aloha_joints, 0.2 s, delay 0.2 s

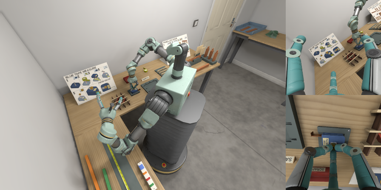R joints 105 22 -130 103 -100 63 -160, 478 -119 66, 1 0 -100, 80 61 0, 7, tips 0 -11 145, 10 7 146, -11 6 145. L joints 21 32 58 135 -111 122 -137, 340 321 372, 66 -75 -7, -75 -66 3, 142, tips 0 82 147, 71 -41 147, -71 -41 147. Torso joints 426. Base. Camera -136 648 979, 37 -58 -73, -86 -52 -3
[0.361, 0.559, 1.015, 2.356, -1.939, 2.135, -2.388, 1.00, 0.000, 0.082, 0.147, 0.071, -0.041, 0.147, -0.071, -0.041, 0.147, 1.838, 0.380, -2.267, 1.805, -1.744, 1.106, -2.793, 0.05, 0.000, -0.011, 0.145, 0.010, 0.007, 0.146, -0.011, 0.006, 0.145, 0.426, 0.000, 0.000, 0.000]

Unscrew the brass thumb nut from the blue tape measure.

[0.368, 0.564, 1.013, 2.355, -1.939, 2.135, -2.380, 1.00, 0.000, 0.082, 0.147, 0.071, -0.041, 0.147, -0.071, -0.041, 0.147, 1.839, 0.385, -2.249, 1.805, -1.744, 1.136, -2.272, 0.15, 0.000, -0.018, 0.147, 0.017, 0.010, 0.147, -0.017, 0.009, 0.147, 0.424, 0.000, 0.000, 0.000]
